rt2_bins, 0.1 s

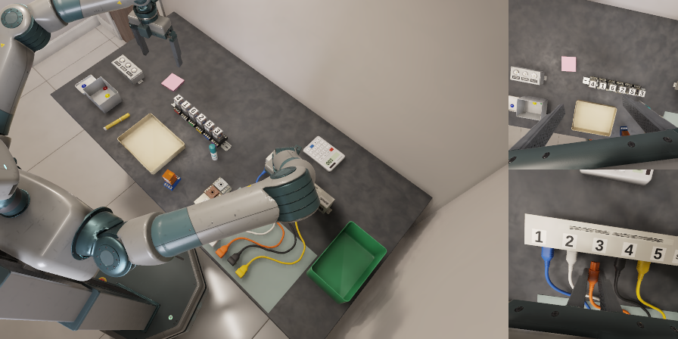R 515 -495 37, 0 0 -100, -33 -94 0, 21. L 705 54 325, 0 0 -100, 0 -100 0, 128. Base. Camera 49 -611 1202, 39 19 -90, 41 -91 -1

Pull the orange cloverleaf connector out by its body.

0 127 129 144 128 128 128 255 128 128 128 128 128 128 0 128 128 128
